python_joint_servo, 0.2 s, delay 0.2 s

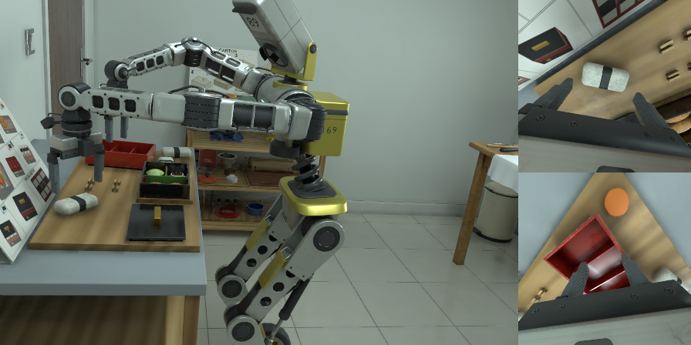R joints 113 28 -123 74 -64 76 72, 540 -194 95, 0 1 -100, -58 -82 -1, 60. L joints 97 23 -101 46 -80 89 -23, 604 225 92, 0 0 -100, -72 -69 0, 110. Torso joints 368. Base. Camera 439 1413 537, -22 -92 -32, -98 20 10
right.servo_j([1.965, 0.494, -2.149, 1.290, -1.114, 1.319, 1.251])
right.gripper.move(0.060)
left.servo_j([1.694, 0.396, -1.756, 0.804, -1.389, 1.549, -0.407])
left.gripper.move(0.110)
torso.move(0.368)
base.move(0.000, 0.000, 0.000)

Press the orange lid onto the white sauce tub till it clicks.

right.servo_j([1.898, 0.509, -2.157, 1.008, -1.097, 1.385, 1.170])
